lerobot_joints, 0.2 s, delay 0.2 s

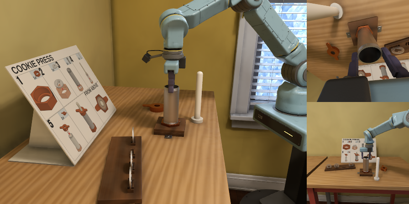R joints 3 40 21 75 -37 80 -163, 647 85 1016, -1 -1 -100, 37 93 -1, 50. Torso joints 502. Base. Camera 918 922 1256, -23 -92 -33, -97 24 0
{"j1.pos": 3.4, "j2.pos": 40.2, "j3.pos": 20.9, "j4.pos": 75.5, "j5.pos": -37.5, "j6.pos": 79.8, "j7.pos": -162.5, "grip.pos": 69, "t1.pos": 502.0, "forward.pos": 0.0, "left.pos": 0.0, "turn_left.pos": 0.0}

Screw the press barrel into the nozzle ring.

{"j1.pos": -1.7, "j2.pos": 37.8, "j3.pos": 13.2, "j4.pos": 78.5, "j5.pos": -30.8, "j6.pos": 76.6, "j7.pos": -126.2, "grip.pos": 56, "t1.pos": 502.0, "forward.pos": 0.1, "left.pos": 0.2, "turn_left.pos": 0.0}
